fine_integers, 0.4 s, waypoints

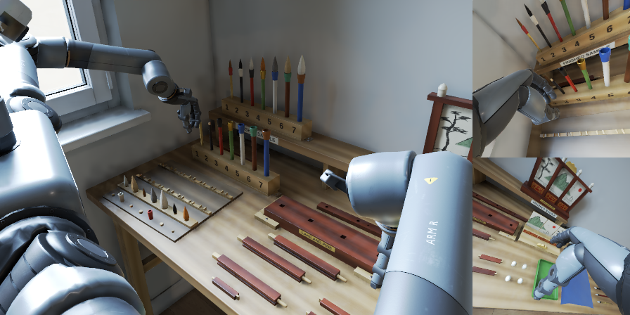R 538 -279 263, 0 0 -100, 100 0 0, 96, tips 17 -13 122, 29 106 123, 6 107 125, -18 107 121. L 531 528 190, 6 -4 -100, -78 -63 -2, 20, tips 16 -29 124, 25 -65 125, 6 -65 125, -13 -40 67. Base. Camera 113 -542 711, 41 77 -49, 87 -49 -5
53801,-27878,26306,-22209,-22214,4,9600,1684,-1274,12192,2906,10598,12349,560,10701,12461,-1797,10680,12108,53102,52843,19048,28259,-13449,1180,1990,1648,-2860,12372,2514,-6499,12483,560,-6501,12482,-1308,-4002,6679,0,0,0

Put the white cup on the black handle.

53813,-27944,26245,-22209,-22212,-2,9600,1682,-1267,12194,2905,10594,12350,560,10697,12462,-1797,10676,12109,39161,52533,13787,29625,-10072,776,1988,1637,-2808,12390,2525,-6527,12486,560,-6486,12479,-1321,-4001,6691,7,0,2
